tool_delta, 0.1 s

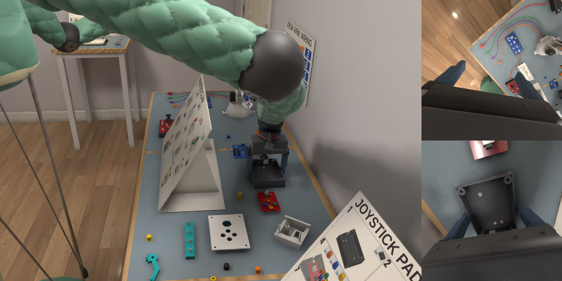R 183 677 1009, 0 100 0, -100 0 -8, 99. L -147 384 1672, 1 100 2, 70 1 -71, 110. Base. Camera 1503, 0 49 87, 100 0 0

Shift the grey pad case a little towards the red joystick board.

R500500500500500500507 L500500500 B500500500
